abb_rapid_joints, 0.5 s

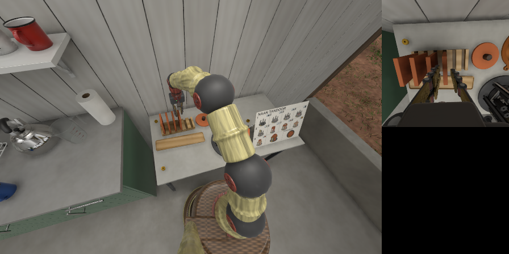R joints -26 28 25 72 0 55 9, 638 300 194, 0 0 -100, 29 -96 0, 29. Torso joints 186. Base. Camera 48 197 923, 54 1 -84, 3 -100 0
MoveAbsJ [-26.3,27.9,25.0,71.8,-0.2,55.0,9.5], vmax, fine, tool0;
g_MoveTo 28.7;
Set_torso [185.9];
Set_base [0.0,0.0,0.0];

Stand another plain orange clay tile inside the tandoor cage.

MoveAbsJ [-26.3,29.6,26.5,71.9,-0.2,51.5,9.5], vmax, fine, tool0;
Set_base [-0.1,0.1,0.0];
